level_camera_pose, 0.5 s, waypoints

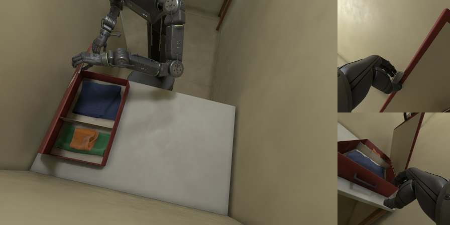R -352 945 753, -20 91 -36, -42 -41 -81, 44, tips 12 11 105, 17 67 106, 3 68 105, -11 68 102, -23 69 92. L -351 703 481, -74 59 -32, 66 74 -13, 25, tips 12 -20 105, 17 -58 105, 4 -58 105, -10 -59 102, -24 -60 92. Base. Camera 1097, 9 93 35, 99 -10 0
R412736438480591464458459419044t500500500i500500500m500500500r500500500l500500500 L412676370426559468566574487025t500500500i500500500m500500500r500500500l500500500 B500500500

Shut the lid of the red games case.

Rr500499500 L423686368425557467563576488024t500499500 B500500499
